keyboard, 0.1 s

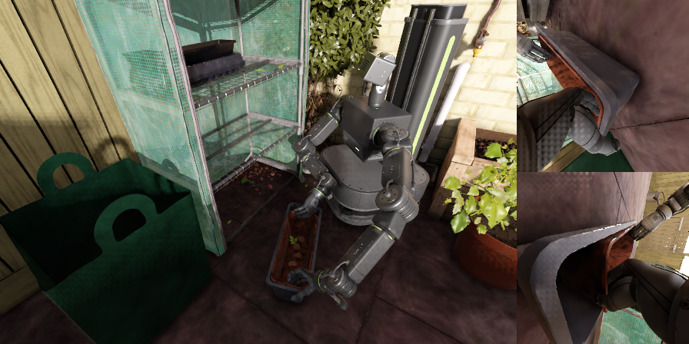R 155 834 842, -71 68 20, -16 12 -98, 0, tips 13 35 104, 17 47 105, 4 44 105, -10 39 102, -23 43 92. L 88 836 473, -80 59 -15, -7 -34 -94, 52, tips 13 -7 104, 17 -72 105, 3 -72 106, -10 -72 102, -24 -73 91. Camera 962, -2 57 82, 100 4 0

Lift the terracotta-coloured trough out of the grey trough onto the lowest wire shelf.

R> a1 s4 L> r1 x1
